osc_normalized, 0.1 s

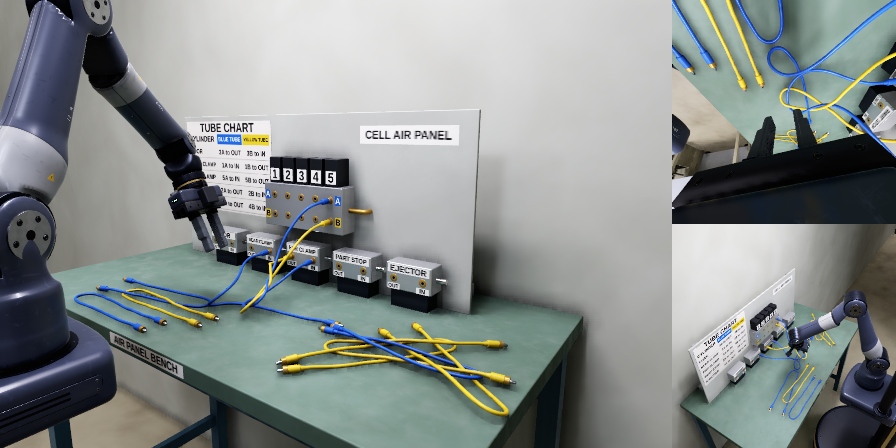R 466 72 150, 6 -45 -89, 99 14 0, 29. Base. Camera -146 -756 390, 76 62 -20, 63 -77 -1

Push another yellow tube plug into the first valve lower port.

[-0.066, -0.034, -0.090, -0.005, 0.003, -0.051, 0.48, 0.000, 0.000, 0.000]
